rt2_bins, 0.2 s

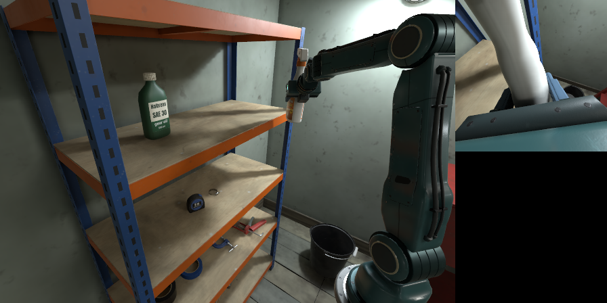R 410 -418 437, 50 -70 -52, -81 -59 1, 56. Camera 78 428 602, 57 -71 -42, -78 -63 0

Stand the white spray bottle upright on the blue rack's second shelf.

0 136 130 137 128 128 130 147
